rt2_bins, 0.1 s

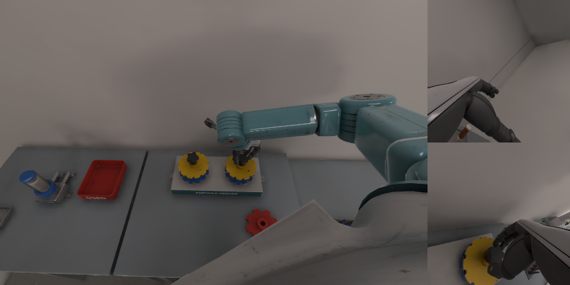R 384 -303 991, 0 12 -99, 9 -99 -12, 35, tips 9 20 124, 24 68 125, 4 72 126. L 365 375 1141, 92 -36 13, -31 -90 -29, 96, tips 15 12 123, 21 -106 124, 4 -106 125. Base. Head -28 51. Camera 90 -36 1546, 55 -30 -78, -47 -88 0

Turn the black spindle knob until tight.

0 128 128 131 130 128 130 154 128 128 128 128 129 128 128 129 128 128 128 128 128 128 128 0 128 128 128 128 128 128 128 128 128 128 128 128 128 128
